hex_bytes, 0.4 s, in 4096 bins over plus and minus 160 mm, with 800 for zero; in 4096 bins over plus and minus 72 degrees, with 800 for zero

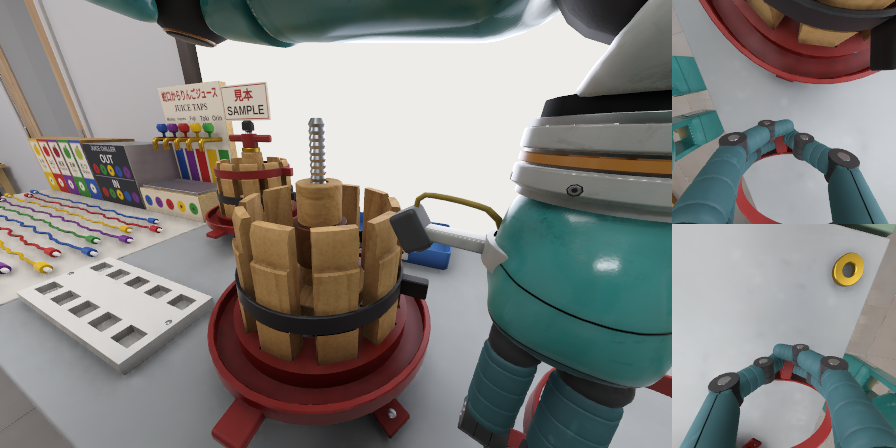R 296 173 -2, -1 100 -1, -17 -1 -99, 0, tips 0 -7 143, 12 -3 142, -12 14 147. L 104 171 85, -1 100 -2, 62 2 78, 0, tips 0 6 143, 12 2 142, -12 -14 147. Base. Head 30 23. Camera 249, 0 38 92, 100 0 0

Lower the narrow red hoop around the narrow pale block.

88085A2E97A87ED802FFF80080080080080080080080080075F7F32EF8597F07FFFFF800800800800800800800800800800800800800800
